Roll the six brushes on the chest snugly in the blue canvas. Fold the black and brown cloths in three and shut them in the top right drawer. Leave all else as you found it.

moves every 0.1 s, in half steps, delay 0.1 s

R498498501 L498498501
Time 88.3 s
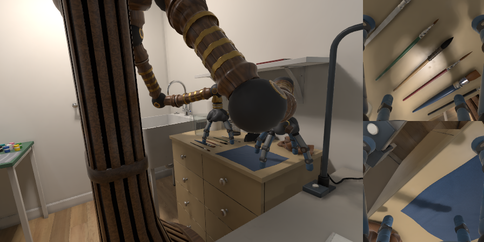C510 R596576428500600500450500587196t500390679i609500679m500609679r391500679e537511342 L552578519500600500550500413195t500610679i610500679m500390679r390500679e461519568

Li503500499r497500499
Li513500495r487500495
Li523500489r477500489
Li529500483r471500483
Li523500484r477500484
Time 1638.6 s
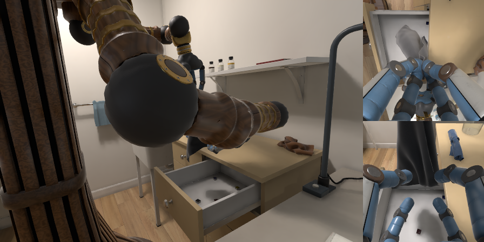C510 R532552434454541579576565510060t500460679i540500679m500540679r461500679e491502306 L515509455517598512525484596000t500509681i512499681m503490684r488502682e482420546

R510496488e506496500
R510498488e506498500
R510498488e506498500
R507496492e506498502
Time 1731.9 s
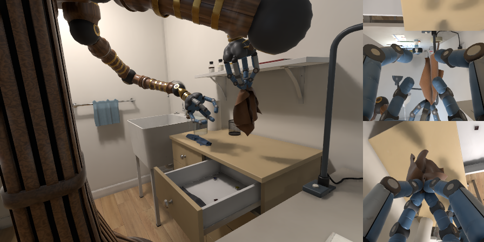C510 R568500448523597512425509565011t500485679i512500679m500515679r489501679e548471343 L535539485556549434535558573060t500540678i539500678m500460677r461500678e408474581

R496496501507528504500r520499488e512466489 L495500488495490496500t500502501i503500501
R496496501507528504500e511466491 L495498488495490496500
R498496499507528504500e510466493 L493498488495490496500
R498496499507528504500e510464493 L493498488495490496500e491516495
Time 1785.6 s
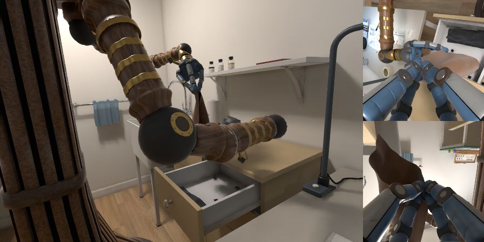C510 R522554442426525562441432457002t500491681i511502683m501512681r488498683e492521334 L516502459512571431402519503000t500506682i511497684m502487684r488500682e433453582

hold
R498494499498500499500 L494498505495496503500
R499490498495502496500 L490498512492494506500
R499488496493502494500 L487498517491492508500
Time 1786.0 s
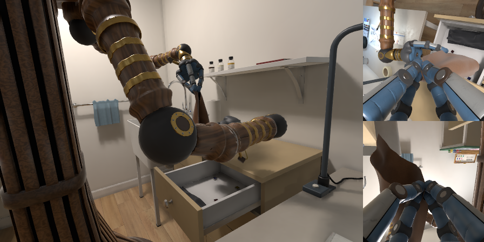C510 R522553441427528562439431459002t500491681i511502683m501512681r488498683e492521333 L515502461512569429401516499000t500506682i511497684m502487684r488500682e431454582

R499486496493502494500 L487498517491490508500
R499486496492502493500 L487500517490490507500
R501488496492502493500 L488502519489490509500
R501486496492502493500 L488504519489490509500
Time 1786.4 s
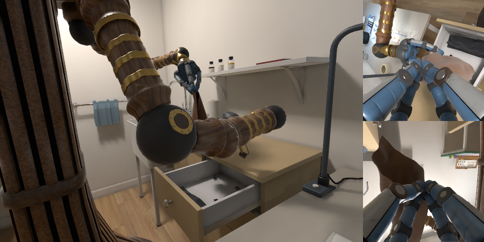C510 R522551441429534562436432464002t500491681i511502684m501512681r488498683e492519330 L513502465513565425401510492000t500506682i511497684m502487684r488500682e423458584

R501484496492502491500 L486504519488490511500
R500484494492502491500 L486504519488488511500
R500484494490502493500 L484506518488486511500
R500484494490502493500 L484508520486486511500
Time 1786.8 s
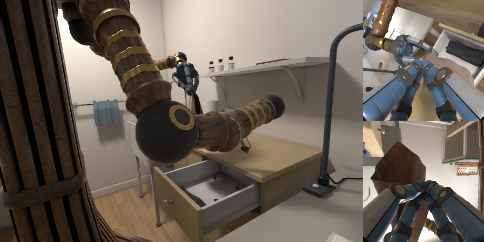C510 R523548439432543560431434470002t500491681i511502684m501512681r488498683e493517327 L510503468515559421402501482000t500507682i511497684m501487684r488500682e414464584

R501482496490502491500 L486508521486488511500
R502482494490504491500 L486510519486486513500
R502482494488504490500e516482482 L486512519486486513500
R500482494488502490500 L486514519486486513500
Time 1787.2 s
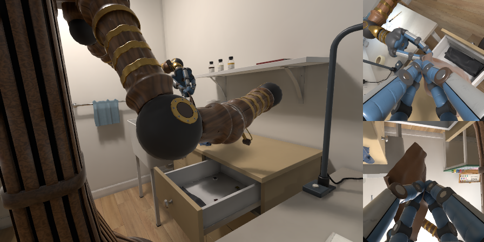C510 R524544438437552558426437477002t500491681i511502684m501512681r488498683e495514323 L507505473519552416405489472000t500507682i511497684m501487684r488500682e404470584

R500480494488502490500 L486514519485486514500
R502480494488504490500 L487516517485484514500
R502480494489504488500 L487518515485484514500
R502480494489502488500 L487520515483484514500
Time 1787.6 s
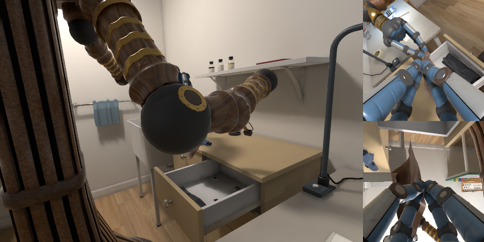C510 R525540437444563553420442485002t500491681i511502684m501512681r488498683e498510320 L505509477524543413411474462000t500507682i511497684m501487684r488500682e394476582

R502480494488502490500 L490520514483484514500
R502480494486504490500 L488522511483482514500
R502478494486504490500 L488524511485482514500
R502478492487504488500 L489524509483484516500
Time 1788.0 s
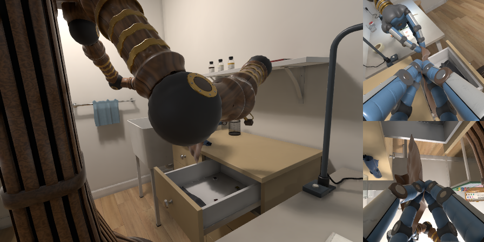C510 R526537436450572548416446492002t500491681i511502684m501512681r488498683e502506318 L503514480531536412419461456000t500507682i511497684m501487684r488500682e384483578

R500480494487504488500 L491526508483484516500
R500480494486502490500 L492528506483482516500
R502480494486502490500 L493526504483482516500
R502478494486504490500 L494528500483482516500
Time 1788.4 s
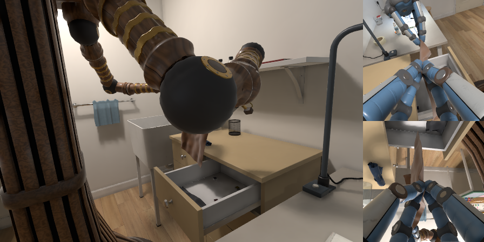C510 R527533434457580542411453499002t500491681i511502684m501512681r488498683e508501316 L502519481539528412431445453000t500507682i511497684m501487684r488500682e376490573

R502480492487504488500 L494530498483482516500
R502480494487502488500 L496528499483482516500
R502480494486502490500 L497526497485482514500
R499486496492502493500 L499518498491488508500
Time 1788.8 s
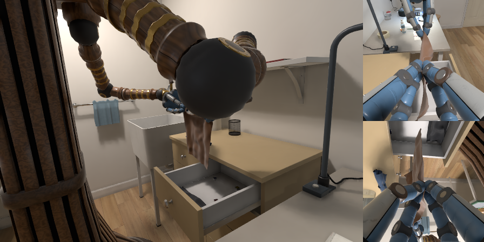C510 R528528432466588533408462507002t500491681i511502684m501512681r488498683e514496316 L502526481548521415446431452000t500507682i511497684m501487684r488500682e369495567

hold
R498500499
hold
hold
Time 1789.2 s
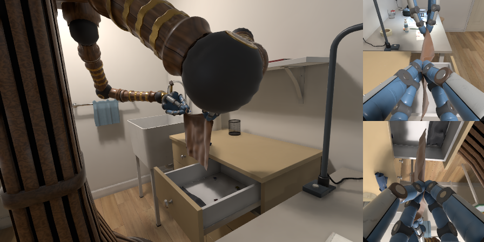C510 R528528432467588533407463507002t500491681i511502684m501512681r488498683e515496316 L502527481549521415446431452000t500507682i511497684m501487684r488500682e368496566

L496498499
hold
L496498499
hold
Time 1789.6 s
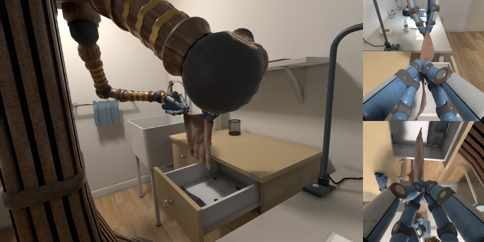C510 R528528432467588533408463507002t500491681i511502684m501512681r488498683e514496316 L502526481549521415446431452000t500507682i511497684m501487684r488500682e368496566

hold
hold
hold
hold
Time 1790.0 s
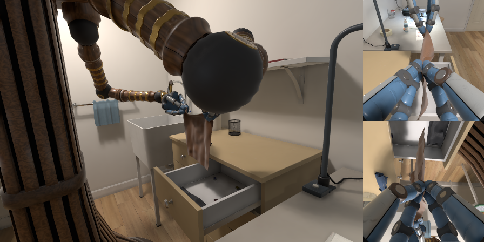C510 R528528432467588533408463507002t500491681i511502684m501512681r488498683e514496316 L502526481549521415446431452000t500507682i511497684m501487684r488500682e368496566

hold
hold
hold
R499490498493502494500 L499512496
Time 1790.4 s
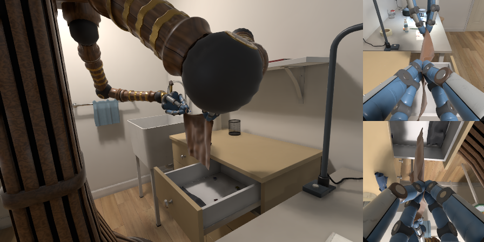C510 R528528432467588533408463507002t500491681i511502684m501512681r488498683e514496316 L502526481549521415446431452000t500507682i511497684m501487684r488500682e368496566

R500482494488504490500 L500524492
R502478494485504487500 L503528488
R502478494485502487500e543462509 L503528488499500502500
R502480494486502490500e549444502 L504528487
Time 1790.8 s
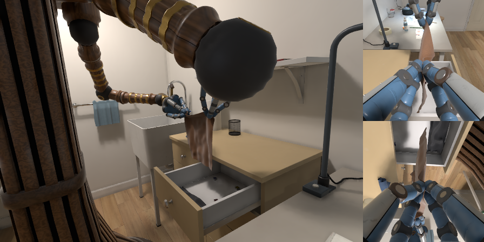C510 R529525431475594524405472513002t500491681i511502684m501512681r488498683e522489317 L503532479549521415446431452000t500507682i511497684m501487684r488500682e369499564

R502480494486504490500e554430499 L507528483
R502480494487504488500e548442508 L508528481
R500480494487504488500e539458516 L508524479
R500480494486502490500e541458518 L508524479
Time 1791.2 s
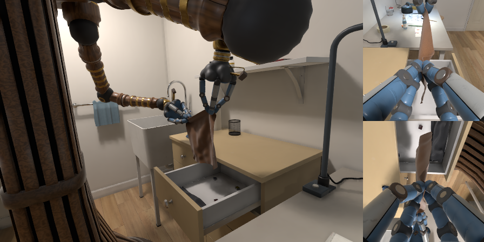C510 R530520429485598514403483518002t500491681i511503684m501512681r488498683e532477318 L505539474548521415446430453000t500507682i511497684m501487684r488500682e372503561

R501480496486502490500e543450517 L509524478
R501482496486504490500e542444519 L511522476
R502482494486504490500e541442523 L511522476
R502482494486502490500e539442522 L512520474
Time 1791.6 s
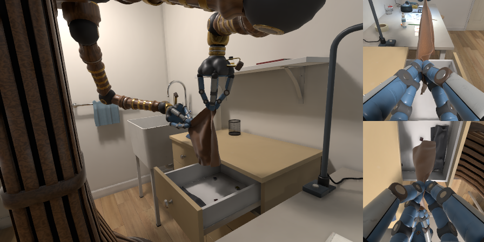C510 R531517428493600504403493522002t500491680i511503684m501512681r488498683e541465322 L508544469548521415446430453000t500507682i511497684m501487684r488500682e376507558

R500482494486502490500e537442521 L512518472
R499482496488504490500e534442525 L512518472
R499482496488504490500e533444529 L512516472
R501482496488502490500e531444530 L512514472
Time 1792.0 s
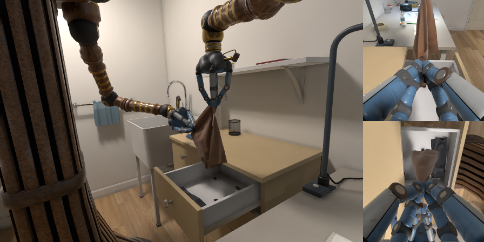C510 R532513427501600495403503525002t500491680i511503684m501512681r488498683e548453328 L512548462548520415446430453000t500507682i511497684m501487684r488500682e381510555

R501482496488502490500e528448527 L512514472
R501482496490502491500e524448526 L514512473
R502484494492502493500e519450520 L515510471
R502484494e512452510 L513508470
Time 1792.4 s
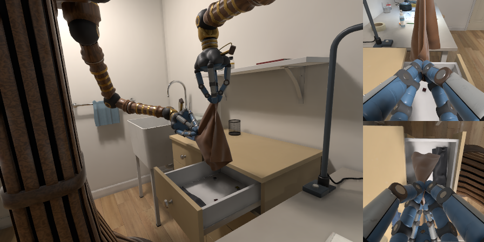C510 R533510426507599488404510526001t500491680i511503684m501512681r488498684e553441333 L516551456548520415446430453000t500507682i511497684m501487684r488501682e386513553

R500484494e505458497 L512508472
R500486494e502462499 L512508472
R502486494e501466496 L512506472
R502484494e499476496 L512504474
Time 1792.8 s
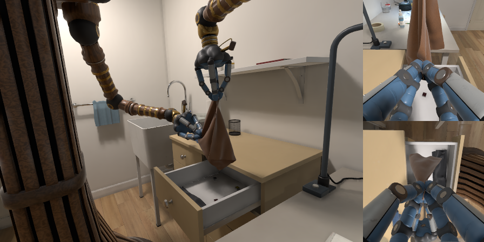C510 R534507424507599488404510526001t500491680i511503684m501512681r488498684e554433333 L519552450548520415446430453000t500507682i511497684m501487684r488501682e391515550

R502486494 L511502476
R499488496 L511502478
R499488496 L509502478
R501488498 L509502478
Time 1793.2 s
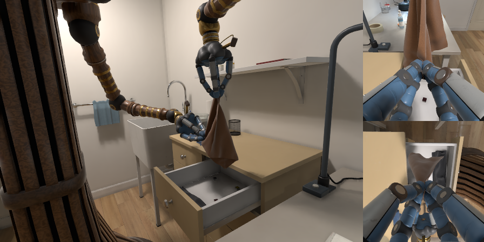C510 R534506423507599488404510526001t500491680i511503684m501512681r488498684e553431331 L521553445548521415446430453000t500507682i511497684m501487684r488501682e395516549

R501488498 L508502481
L503500490
L499500498
hold
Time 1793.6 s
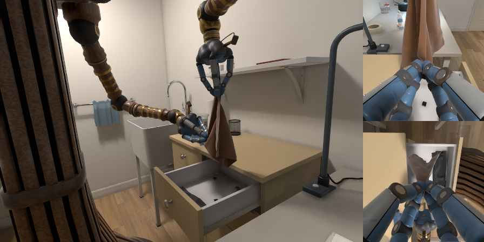C510 R535505423507599488404510526001t500491680i511503684m501512681r488499683e553430331 L523553442548521415446430452000t500507682i511497684m501487684r488501682e397517548

hold
hold
hold
hold
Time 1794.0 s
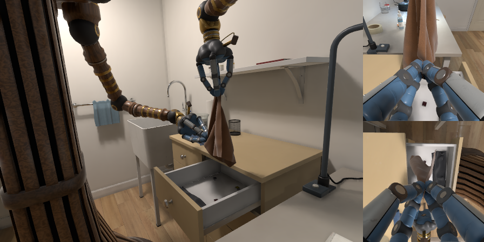C510 R535505423507599488404510526001t500491680i511503684m501512681r488499683e553430331 L523553442549521415446430452000t500507682i511497684m501487684r488501682e397517548

hold
hold
hold
hold
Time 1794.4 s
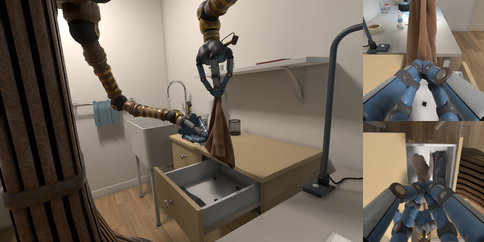C510 R535505423507599488404510526001t500491680i511503684m501512681r488499683e553430331 L523553442549521415446430452000t500507682i511497684m501487684r488501682e397517548

hold
hold
hold
hold
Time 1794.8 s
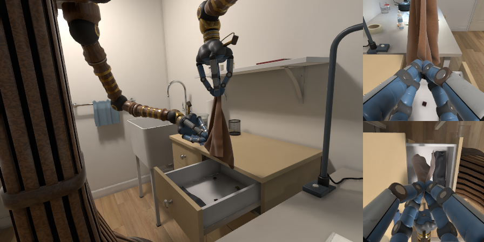C510 R535505423507599488404510526001t500491680i511503684m501512681r488499683e553430331 L523553442549521415446430452000t500507682i511497684m501487684r488501682e397517548

hold
hold
hold
hold
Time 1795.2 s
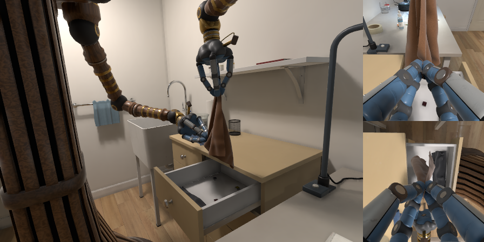C510 R535505423507599488404510526001t500491680i511503684m501512681r488499683e553430331 L523553442549521415446430452000t500507682i511497684m501487684r488501682e397517548

hold
hold
hold
hold
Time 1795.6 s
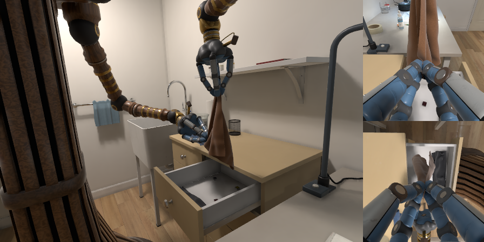C510 R535505423507599488404510526001t500491680i511503684m501512681r488499683e553430331 L523553442549521415446430452000t500507682i511497684m501487684r488501682e397517548

hold
hold
hold
hold
hold
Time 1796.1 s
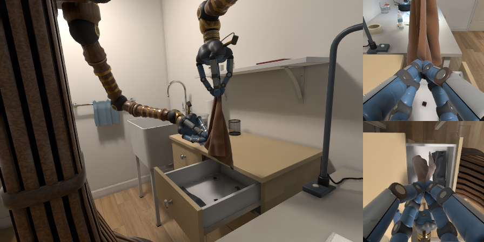C510 R535505423507599488404510526001t500491680i511503684m501512681r488499683e553430331 L523553442549521415446430452000t500507682i511497684m501487684r488501682e397517548

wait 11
L498502499
L501504496
L503504490
L504506487
L506508487
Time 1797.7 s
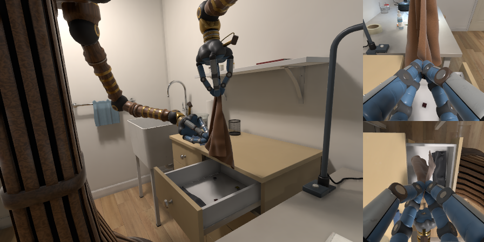C510 R535505423507599488404510526001t500491680i511503683m500512681r488499683e553430331 L524554440548520415446430453000t500507682i511497684m501487684r488501682e399517546

L506508487
L505506485
L504506487
L505506491
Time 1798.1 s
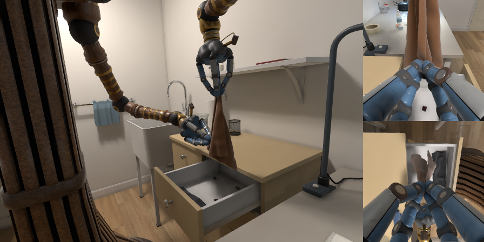C510 R535505423507599488404510526001t500492680i511503683m500512681r488499683e553430331 L526556437548520415446430453000t500507682i511497684m501487684r488501682e401519544

L502506494
L499504498
L498502499
hold
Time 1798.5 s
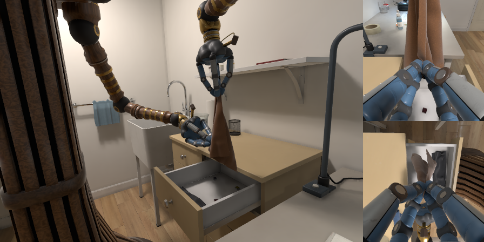C510 R535505423507599488404510526001t500492680i511503683m500512681r488499683e553430331 L527556436549520415446430453000t500507682i511497684m501487684r488501682e402519543

hold
hold
Lt500485491i475503486m499525485r523499485
Lt500497495i489503492m499512491r510499491
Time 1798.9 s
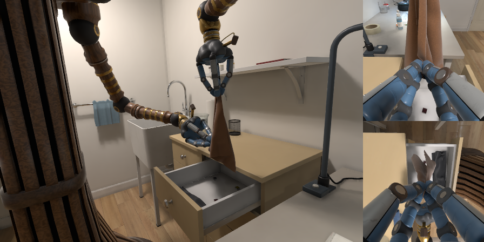C510 R535505423507599488404510526001t500492680i511503683m500512681r488499683e553430331 L527556436549520415446430453000t500507682i511497684m501487684r487501682e402519543

Lt500511498i506503495m499493497r494499497
Lt500510497i511503495m499489496r490499497
Lt500516500i514503495m499489496r490498498
Lt500511499m500492499
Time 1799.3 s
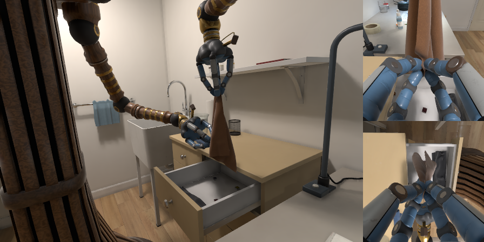C510 R535504423507599488404510526001t500492680i511503683m500512681r489499683e553430331 L527557436549521415446430452024t500521679i521500678m500478678r479500678e402519543

Lt500505500i505500501m500497500r497500501
Lm500500501
Lt500495498i497500499m500503498r503500498
Lt500491496i491500495m500510495r510500495
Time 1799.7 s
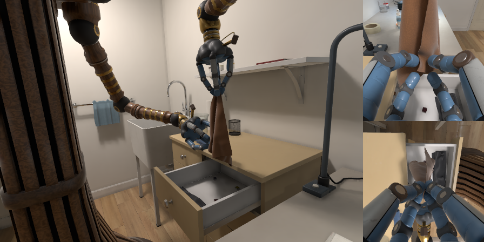C510 R535504423507599488404510526001t500492680i511503683m500512681r488499683e553430331 L527556436549521415446430452024t500521678i523500678m500478678r478500678e403519543

Lt500489495i487500493m500514493r514500493
hold
Li495500497m500505497r506500497
Lt500500501i500500501m500500501r500500501
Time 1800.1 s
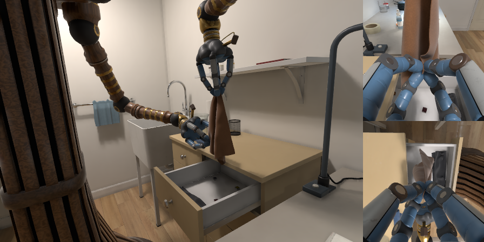C510 R535504423507599488404510526001t500492680i511503683m500512681r489499683e553430331 L527556436549521415446430452006t500513674i514500673m500488673r488500673e403519543

Lt500502502i503500502m500497502r497500502
Lt500503502i504500503m500495503r496500503
Lt500503502i504500503r496500503
Li504500502m500496502r496500502
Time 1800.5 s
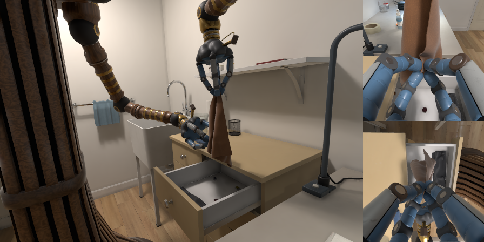C510 R535504423507599488404510526001t500492680i511503683m500512681r489499683e553430331 L527556436549521415446430452012t500516677i518500676m500484676r485500676e403519543

Lm500497502
L499498502t500501501i502500501r498500501
Li502500501r498500501
Lm500499501
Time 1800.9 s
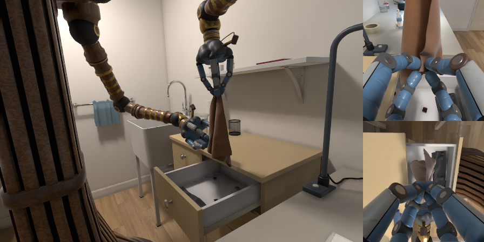C510 R535504423507599488404510526001t500492680i511503683m500512681r489499683e553430331 L527556436548521415446430452017t500518678i521500678m500481677r482500678e403519543

hold
hold
hold
hold
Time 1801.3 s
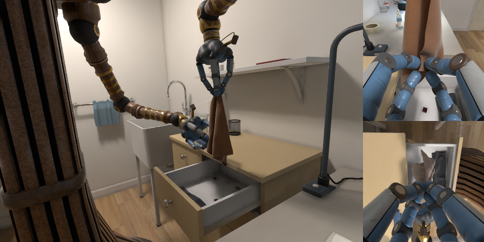C510 R535504423507599488404510526001t500492680i511503683m500512681r489499683e553430331 L527556436549521415446430452018t500518678i521500678m500481678r481500678e403519543

hold
Lt500501500m500499500
hold
hold
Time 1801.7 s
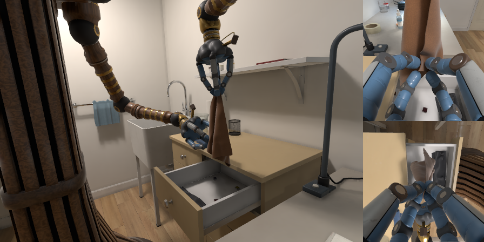C510 R535504423507599488404510526001t500492680i511503683m500512681r489499683e553430331 L527556436549521415446430452019t500519678i521500678m500480678r481500678e403519543

hold
hold
hold
hold
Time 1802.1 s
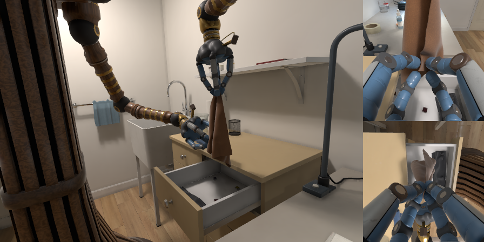C510 R535504423507599488404510526001t500492680i511503683m500512681r489499683e553430331 L527556436549521415446430452019t500519678i521500678m500480678r481500678e403519543

hold
hold
hold
hold
